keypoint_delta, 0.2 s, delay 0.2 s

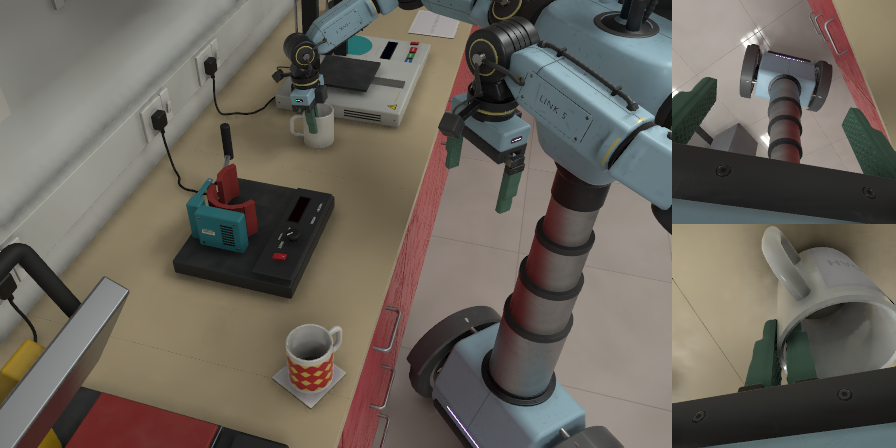R -56 879 1357, 13 99 -5, 31 0 95, 7. L 209 565 728, 0 100 0, -47 0 88, 110. Camera 1795, 0 67 75, 100 0 0

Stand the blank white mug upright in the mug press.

R500497500501500506497500494
